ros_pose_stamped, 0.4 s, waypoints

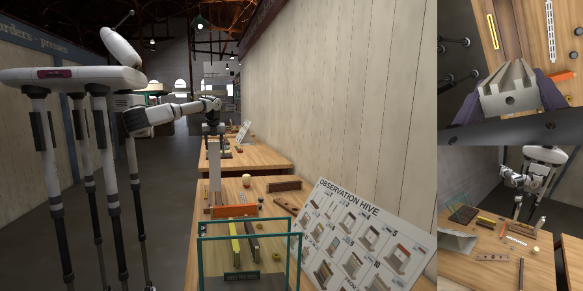R 605 -66 340, 0 26 -97, 100 1 0, 60. Base. Camera 586 -1176 560, 4 98 -19, 100 -4 -3
pose: {position: {x: 0.6048, y: -0.0659, z: 0.3404}, orientation: {x: -0.698, y: -0.704, z: -0.090, w: 0.092}}
gripper: {position: 0.0599}
base: {forward: 0.0000, left: 0.0000, turn_left: 0.000}

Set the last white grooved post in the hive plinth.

pose: {position: {x: 0.6038, y: -0.0655, z: 0.2767}, orientation: {x: -0.699, y: -0.704, z: -0.090, w: 0.091}}
gripper: {position: 0.0397}
